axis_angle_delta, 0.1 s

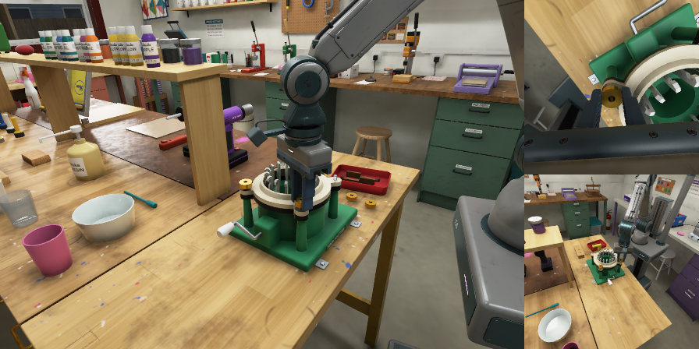R 472 154 1002, 0 0 -100, 78 -62 0, 26. Camera 316 643 1312, 39 -80 -44, -91 -42 -4

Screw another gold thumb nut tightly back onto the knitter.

position: 0.0 0.0 -0.1; rotation: 0.01 0.03 1.00 0.4; gripper: 4.1
